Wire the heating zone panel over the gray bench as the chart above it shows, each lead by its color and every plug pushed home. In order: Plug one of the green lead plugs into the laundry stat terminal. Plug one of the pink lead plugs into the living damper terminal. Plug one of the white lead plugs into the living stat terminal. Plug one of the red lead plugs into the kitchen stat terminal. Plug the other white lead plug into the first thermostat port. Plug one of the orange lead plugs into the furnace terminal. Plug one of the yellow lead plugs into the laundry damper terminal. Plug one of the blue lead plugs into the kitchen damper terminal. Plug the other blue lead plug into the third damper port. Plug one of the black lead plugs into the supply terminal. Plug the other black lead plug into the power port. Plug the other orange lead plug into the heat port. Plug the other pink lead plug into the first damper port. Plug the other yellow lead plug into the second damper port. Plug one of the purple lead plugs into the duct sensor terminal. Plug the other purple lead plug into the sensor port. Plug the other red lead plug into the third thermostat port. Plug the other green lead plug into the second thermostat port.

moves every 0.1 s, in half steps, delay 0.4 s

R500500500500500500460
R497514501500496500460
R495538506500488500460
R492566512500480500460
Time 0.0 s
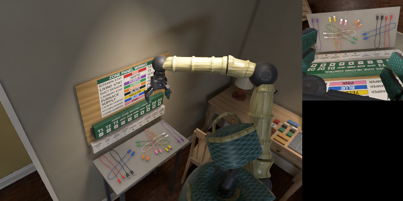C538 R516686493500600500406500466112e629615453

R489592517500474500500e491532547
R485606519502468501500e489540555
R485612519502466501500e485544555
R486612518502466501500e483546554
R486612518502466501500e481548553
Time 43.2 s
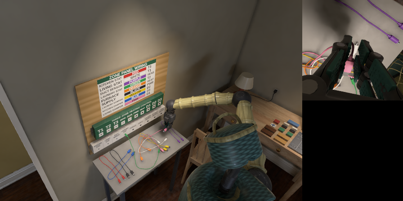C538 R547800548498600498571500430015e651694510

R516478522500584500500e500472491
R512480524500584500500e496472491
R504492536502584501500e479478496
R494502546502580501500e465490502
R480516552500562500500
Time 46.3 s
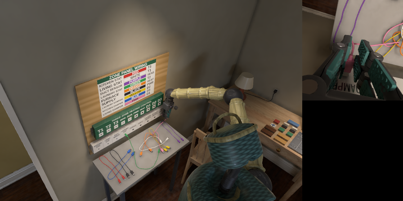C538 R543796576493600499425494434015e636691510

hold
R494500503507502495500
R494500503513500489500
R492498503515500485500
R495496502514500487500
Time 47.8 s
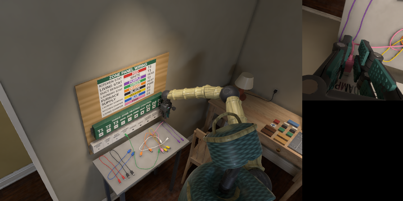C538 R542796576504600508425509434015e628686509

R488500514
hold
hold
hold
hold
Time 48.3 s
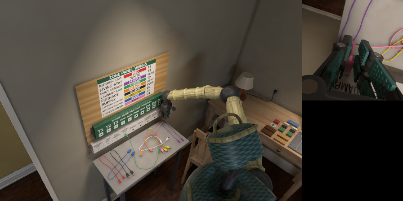C538 R542797576503599510425509434015e628686509

R489498512
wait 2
R489500512
R489502512
R489504512
hold
R490506511
R490508511
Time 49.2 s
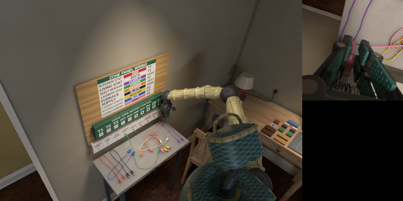C538 R542797576504599510425509435015e628686509

R490510511504500502500
hold
R490504511
R490500511
hold
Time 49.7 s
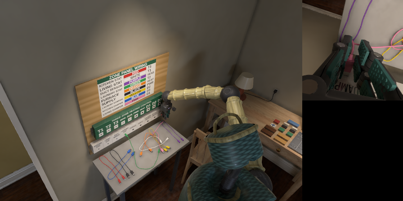C538 R542797576503599511425509435015e629686509

hold
hold
R490496511
R490492511502500501500
R490490511
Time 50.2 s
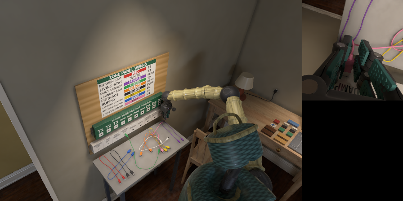C538 R542798576503599511425510435015e628686509

R491488509
R490486511
R490486511
R490484511
R490484511
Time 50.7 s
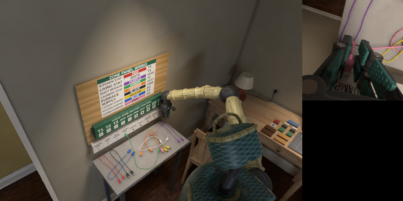C538 R542797576504599509425509434015e628686509

R490486511
hold
R490492511
R490496511
hold
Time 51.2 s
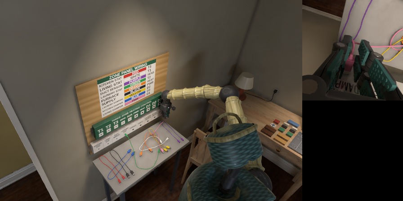C538 R542796576505599509425509434015e627685509

R490496511504500505500
hold
hold
R498496504
R505498496
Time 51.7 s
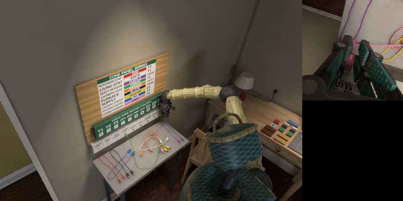C538 R542796576504599509425509435015e627685509

R510498489507500508500
R514498482506500514500
R515500485505500521500
R513504489506498523500
R505504494503498515500
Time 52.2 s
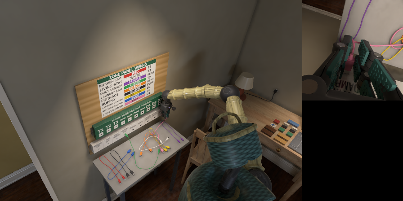C538 R542796576503599511425509435015e629684508

hold
hold
R496500503497500496500
R495502506497500494500e486514506
R491502509497500494500e481514506
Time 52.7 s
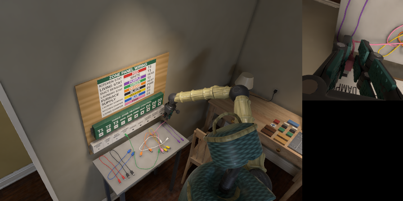C538 R545797573487598516425501434015e642682507

R490502511497500496500
R489498508
R491498509
R493498510
R491500509
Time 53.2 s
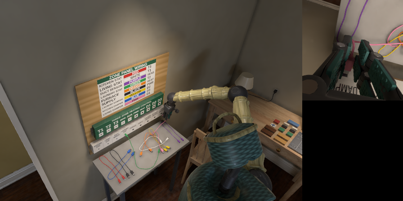C538 R544797574490599514425501434015e640684508

hold
R496498503
hold
hold
R496498503
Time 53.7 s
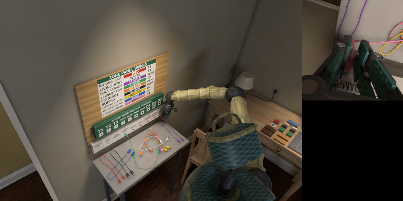C538 R542797576491599512425501434015e636686509

R492500507
R490500511
R491500509504500502500
R491500509
hold
R493498505
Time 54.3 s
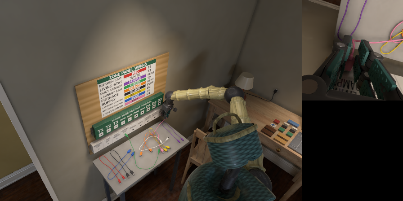C538 R541797577491599512425502434015e635686509

hold
R492500507
hold
hold
R496500503501500503510
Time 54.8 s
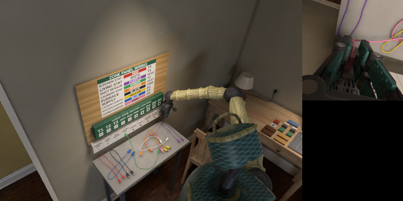C538 R541797578491599513425502434015e634687509

R501500498501500503513
hold
R503496495
R507480490
R513466480500498500526
R522458466500492500500
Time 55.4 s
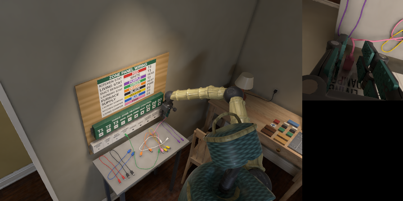C538 R540797578490599513425501434028e635687509

R527462453500484500500e550470486
R531470431499466497500e567476483
R535480415497448496500e575484482
R522492423497432496500e559504490
R503506443497422496500e537526503
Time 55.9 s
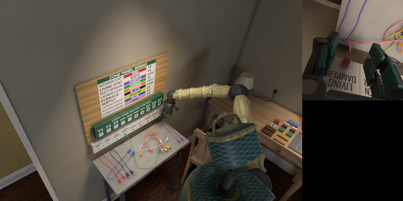C538 R545790572489599513428502431054e640681507

R485518460496418495500e511538513
R475524474498416495500e493542517
R474524477500416496500e486544518
R476524476500416496500e483538516
R476524476500418496500e477534515
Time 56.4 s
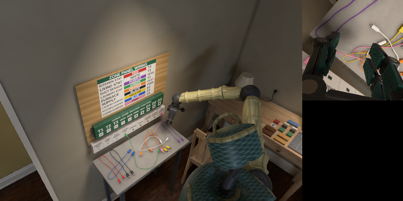C538 R549787554486599506477503403054e656679504

R474524477502416496500e475532514
R475524478502418496500e473532513
R475522478502418496500e472526510
R474522477504418497500e473522509
R474524477504418497500e473524509
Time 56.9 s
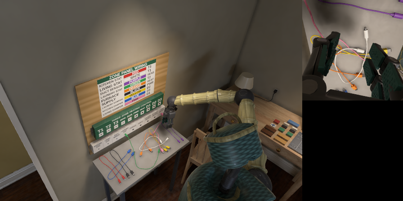C538 R543794548491600496554502416054e652690508

R475524478503418499500e473524509
R476528481504418500500e476524508
R480544483504426500500e476528508
R485560485504440500500e478538509
R490558493503460499500
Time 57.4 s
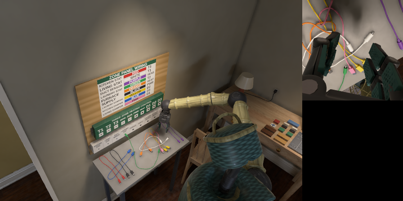C538 R536801542498600494598501480054e644697511

R496546498502480501500
R500524500
R501508498500498500500
hold
hold
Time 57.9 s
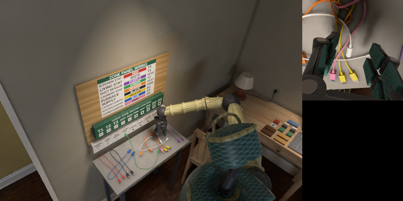C538 R531814538501600497594500534054e638705513

R500500500500502500466
R501502498502500501500
R499508497502498501500
R499510497500496500500
R499510497500496500500
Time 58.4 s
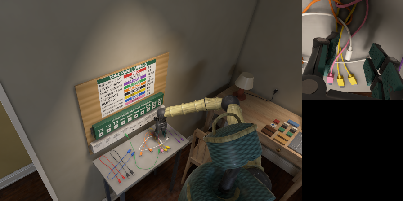C538 R532816538501600497593501536054e637707514

R499510497502496501500
R499510497502496501500
R499510497
R499510497500496500500e499510502
R499510497e499512502
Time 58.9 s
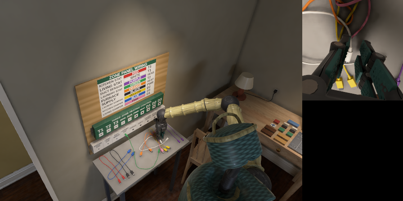C538 R532818538500600498593501538020e637708514

R499510497503498499500e497506501
R499510497
R498510499500500500500
R500510500
R500510500
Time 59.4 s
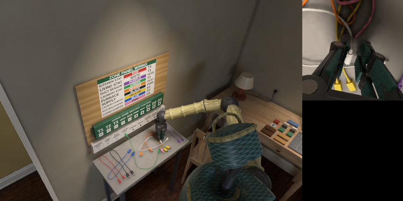C538 R532821537500600498591501541020e637710514

R501510498
R501510498
R500512500
R500512500
R500498500
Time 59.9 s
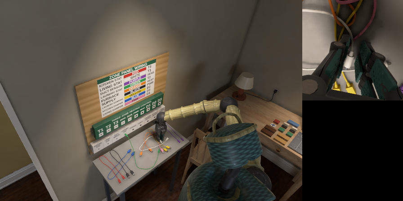C538 R531824537500600499591500541020e636711514

hold
hold
hold
hold
hold
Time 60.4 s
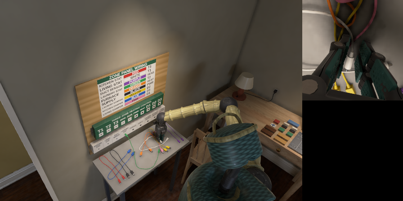C538 R532825537500600499591500541020e635711514

R500502500500500500480
hold
hold
hold
hold
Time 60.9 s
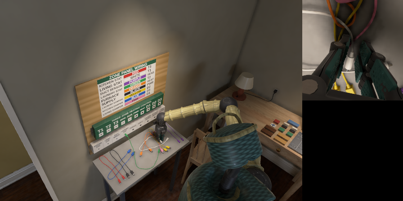C538 R532825537500600499591500541020e635711514

hold
R504496502500514500500
R510494507500528500500
R512496508500532500500
R512498508500532500500e512500499
R512500508498532499500e509504500
R512504508498530499510e512502499
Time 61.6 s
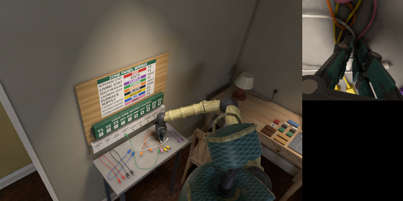C538 R532825537500600499593500537011e636711514

R506504505500520500507
hold
R500502500
hold
hold
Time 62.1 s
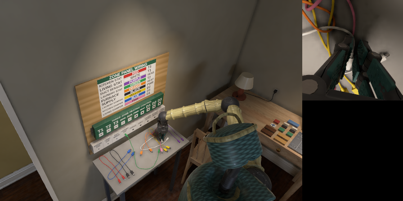C538 R535825540500600498600500508014e638710514

hold
R499502502
R500504504
R501506507
R499510506
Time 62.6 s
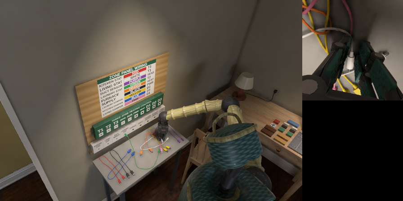C538 R535825540500600498600501504019e638710514

R500500500
R500500500
hold
R500500500
hold
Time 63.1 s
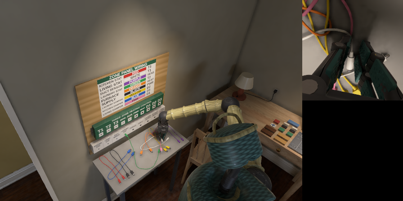C538 R535825541499600498600501504018e638711514

R500502500
R500502500500500500481
R499502502
hold
hold
